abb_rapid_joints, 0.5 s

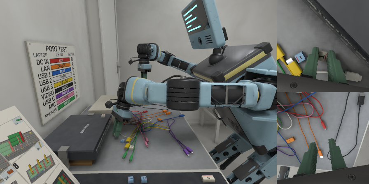R joints 146 38 -90 98 -71 100 -139, 510 -180 207, 3 2 -100, 35 -94 0, 23. L joints 131 21 -103 80 78 -82 92, 651 147 32, 29 19 -94, 54 -84 -1, 18. Torso joints 302. Base. Camera 524 805 398, 2 -97 -25, -100 -2 -3
T_ROB_R: MoveAbsJ [146.4,38.3,-89.6,98.4,-71.2,99.8,-138.6], vmax, fine, tool0;
T_ROB_R: g_MoveTo 23.0;
T_ROB_L: MoveAbsJ [131.0,21.3,-102.9,79.8,77.9,-82.0,92.5], vmax, fine, tool0;
T_ROB_L: g_MoveTo 17.7;
Set_torso [302.1];
Set_base [0.0,0.0,0.0];

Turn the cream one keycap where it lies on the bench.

T_ROB_R: MoveAbsJ [146.3,38.4,-89.6,98.4,-71.3,99.8,-138.6], vmax, fine, tool0;
T_ROB_L: MoveAbsJ [130.7,25.8,-103.4,84.2,77.6,-75.4,75.8], vmax, fine, tool0;
T_ROB_L: g_MoveTo 12.6;
Set_base [0.1,0.0,0.0];
